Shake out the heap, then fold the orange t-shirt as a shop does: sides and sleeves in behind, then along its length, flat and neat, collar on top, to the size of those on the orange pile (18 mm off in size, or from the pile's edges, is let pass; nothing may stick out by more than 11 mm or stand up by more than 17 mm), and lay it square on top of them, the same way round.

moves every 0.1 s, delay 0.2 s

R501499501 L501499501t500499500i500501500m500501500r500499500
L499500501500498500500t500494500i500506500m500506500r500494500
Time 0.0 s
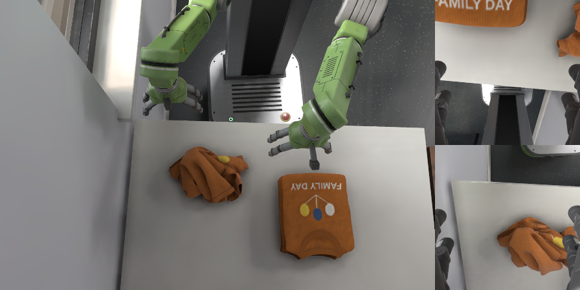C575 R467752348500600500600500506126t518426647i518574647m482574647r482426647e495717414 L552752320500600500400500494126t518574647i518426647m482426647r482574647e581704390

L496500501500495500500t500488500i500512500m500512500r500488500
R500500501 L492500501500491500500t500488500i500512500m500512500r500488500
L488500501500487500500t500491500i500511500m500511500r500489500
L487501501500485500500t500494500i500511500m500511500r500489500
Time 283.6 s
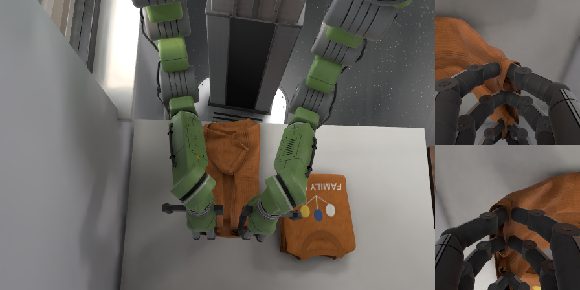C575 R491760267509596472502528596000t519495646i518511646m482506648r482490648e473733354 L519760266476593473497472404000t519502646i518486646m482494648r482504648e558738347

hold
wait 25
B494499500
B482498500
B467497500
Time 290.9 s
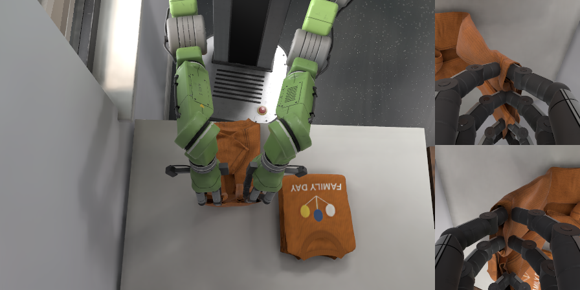C575 R494749285510593463497537593000t519495646i518511646m482506648r482490648e479718381 L521749286479591463503463407000t519502646i518486646m482494648r482504648e555727376

R500506497 L500506497
hold
hold
hold
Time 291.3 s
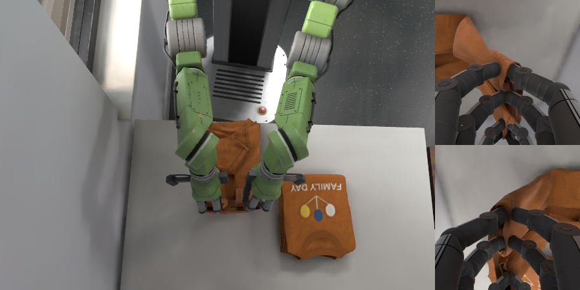C575 R494754282510592463496537593000t519495646i518511646m482506648r482490648e479718379 L521754283479590463504463407000t519502646i518486646m482494648r482504648e555727375

hold
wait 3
R500499506 L500500506
R500500511499500500500 L500500511499500500500
R500501516498500501500 L500501517498500501500
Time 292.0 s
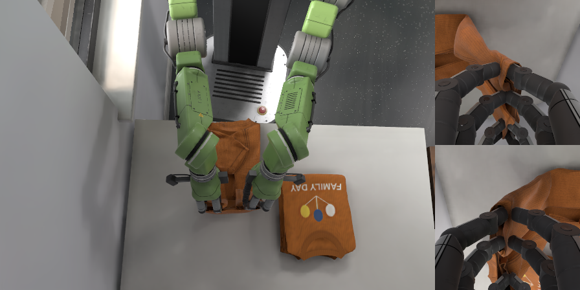C575 R494754282510592463496538593000t519495646i518511646m482506648r482490648e479718379 L521754283479590462504462407000t519502646i518486646m482494648r482504648e555727375

R501501520 L500501520497500501500
R501503522498500501500 L500503522
R500503522497500500500 L500504522498500500500
R500505521497500500500 L501505521497500500500
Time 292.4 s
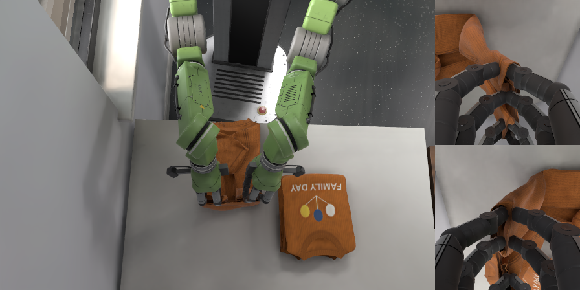C575 R494754287510592461496539592000t519495646i518511646m482506648r482490648e479722384 L521754289478589460504460408000t519502646i518486646m482494648r482504648e556731381

R500505520498500500500 L501505521497500500500
R500506519498500501500 L500505520498500501500
R501506519498500501500 L500506519498500501500
R501507519498499500500 L500508519498500500500
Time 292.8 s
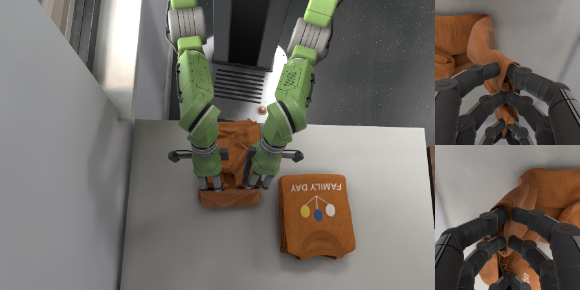C575 R494756296510590458496543590000t519495646i518511646m482506648r482490648e478728394 L521756297478588457504457410000t519502646i518486646m482494648r482504648e558735390

R501508519498499500500 L501508519498500500500
R500509519498500500500 L501509519498500500500
R500510518498500500500 L500510519498500500500
R500511518498500500500 L500511518498500500500
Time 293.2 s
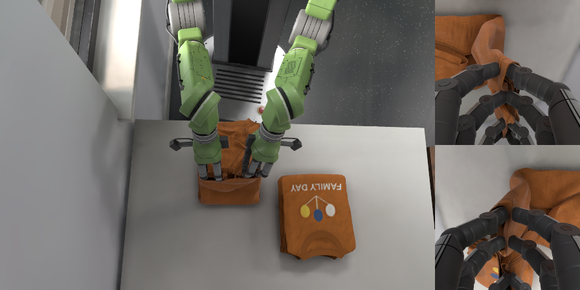C575 R494759303509589455495545589000t519495646i518511646m482506648r482490648e477733402 L521759305478586454505454411000t519502646i518486646m482494648r482504648e560739398

R500512518498500501500 L500512517
R501513517498500501500 L500513517498500501500
R501514516498500500500 L500514517
R501514516498500500500 L501515517498500500500
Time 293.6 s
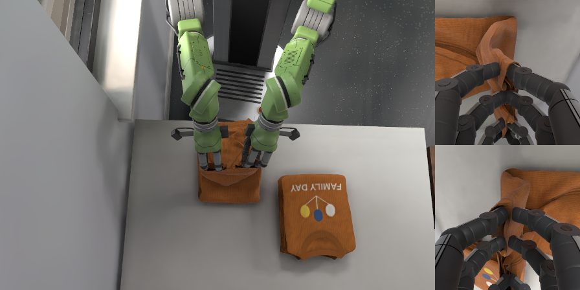C575 R494764310509588453495548588000t519495646i518511646m482506648r482490648e476737411 L521764312478585452505452412000t519502646i518486646m482494648r482504648e563742407

R500515517498500500500 L501516517498500500500
R500517517498500500500 L500516516497500500500
R500517515498500500500 L500516515
R500514512498500500500 L500514513498500501500
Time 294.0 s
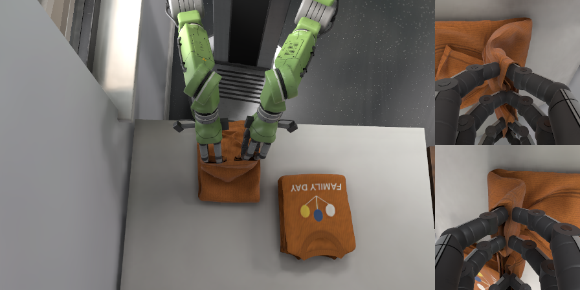C575 R494770317509586450495550586000t519495646i518511646m482506647r482490648e475740420 L521770318477583450505450414000t519502646i518486646m482494648r482504648e566744416

R500510509 L500511509
R501505505499500500500 L501505505
hold
hold
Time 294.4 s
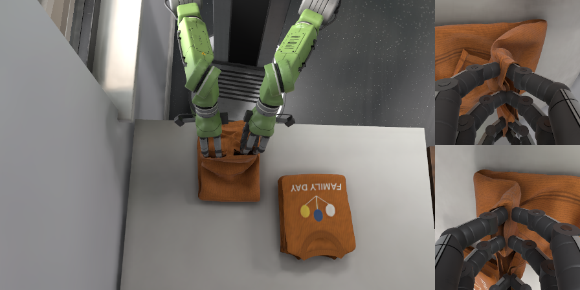C575 R494776322509585448495552585000t519495646i518511646m482506647r482490648e474742427 L521776323477582448505447415000t519502646i518486646m482494648r482504648e570745422

hold
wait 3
R500501503 L500502503499500500500
R500504506499500500500 L500504506
R500507509498500500500 L500507509498500499500
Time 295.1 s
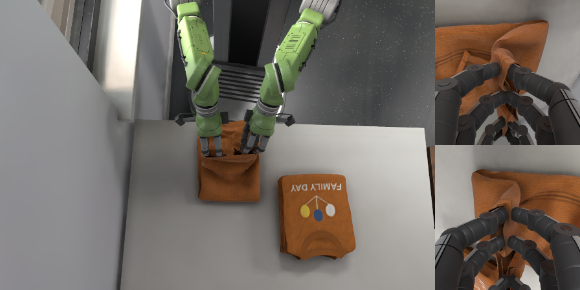C575 R494776322509585448495553585000t519495646i518511646m482506647r482490648e473742428 L521776323477582448505447415000t519502646i518486646m482494648r482504648e570745423

R499508511497500500500 L500508512497500499500
R500508512497499500500 L500509513497500500500
R500509513497499500500 L501509512497499500500
R500509512497500500500 L501509512
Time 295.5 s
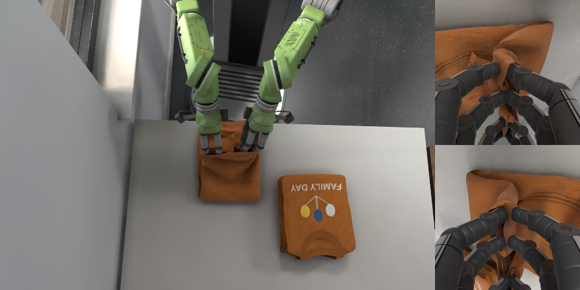C575 R494779325509584446495555584000t519495647i518511646m482506647r482490648e473743432 L521779326478581446505445417000t519502646i518486646m482494648r482504648e572745427

R499510512497500500500 L500509512498500500500
R500510511 L500510512497500500500
R500510512498499500500 L500510513497500500500
R500509512497500500500 L500509513497500500500
